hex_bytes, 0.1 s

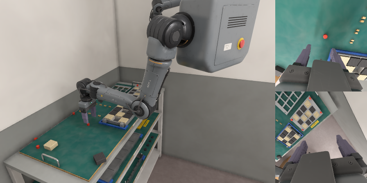R 128 257 1349, 0 100 0, 81 0 59, 94. L -296 576 908, -1 100 2, 41 -2 91, 63. Base. Camera 656, -1 41 91, 100 3 0

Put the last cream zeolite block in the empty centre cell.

8008008008008008000008726E97FF80080080053F800800800
